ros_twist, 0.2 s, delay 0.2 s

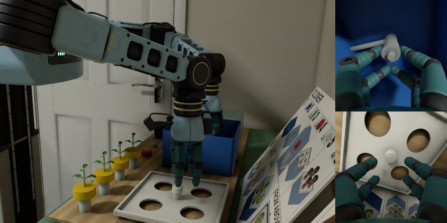R 497 -220 941, 0 0 -100, -25 97 0, 43, tips 19 -30 131, 19 29 131, -19 29 131, -19 -29 131. L 530 67 939, 0 -1 -100, -92 38 0, 22, tips 18 19 130, 19 -20 131, -19 -7 127, -19 5 127. Base. Camera 554 -832 1219, -16 96 -22, 99 17 3

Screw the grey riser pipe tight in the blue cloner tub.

right_twist: {linear: {x: 0.000, y: 0.000, z: 0.000}, angular: {x: 0.00, y: 0.00, z: 0.00}}
right_gripper: {position: 0.043}
right_thumb: {thumb_x: 0.000, thumb_y: 0.000, thumb_z: 0.000}
right_index: {index_x: 0.000, index_y: 0.000, index_z: 0.000}
right_middle: {middle_x: 0.000, middle_y: 0.000, middle_z: 0.000}
right_ring: {ring_x: 0.000, ring_y: 0.000, ring_z: 0.000}
left_twist: {linear: {x: 0.000, y: 0.000, z: 0.000}, angular: {x: 0.04, y: 0.00, z: -0.02}}
left_gripper: {position: 0.007}
left_thumb: {thumb_x: 0.000, thumb_y: 0.000, thumb_z: 0.000}
left_index: {index_x: 0.000, index_y: 0.000, index_z: 0.000}
left_middle: {middle_x: 0.000, middle_y: 0.000, middle_z: 0.000}
left_ring: {ring_x: 0.000, ring_y: 0.000, ring_z: 0.000}
cmd_vel: {linear: {x: 0.000, y: 0.000}, angular: {z: 0.00}}
